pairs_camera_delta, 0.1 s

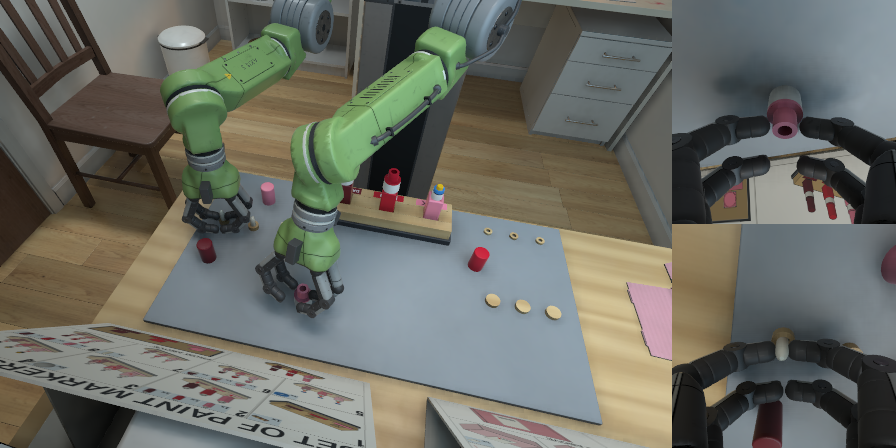R -216 5 734, -5 72 70, 100 -1 7, 7, tips 18 -12 130, 18 10 131, -18 8 129, -18 -9 129. L -63 121 612, -21 84 51, 87 39 -29, 22, tips 18 19 131, 18 -19 131, -18 -19 131, -18 19 131. Base. Camera 1326, 4 -65 -76

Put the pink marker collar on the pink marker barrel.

R: position x=+0 y=+0 z=+0 grip=-4 thumb thumb_x=+0 thumb_y=+1 thumb_z=-1 index index_x=+0 index_y=-2 index_z=+0 middle middle_x=+0 middle_y=+0 middle_z=+0 ring ring_x=+0 ring_y=+0 ring_z=+0 | L: position x=+0 y=+1 z=+2 rotation rx=-0.1 ry=+0.0 rz=+0.1 grip=-7 thumb thumb_x=+0 thumb_y=-2 thumb_z=+0 index index_x=+0 index_y=+5 index_z=+0 middle middle_x=+0 middle_y=+5 middle_z=+0 ring ring_x=+0 ring_y=-5 ring_z=+0 | base forward=+0 left=+0 turn_left=+0.0
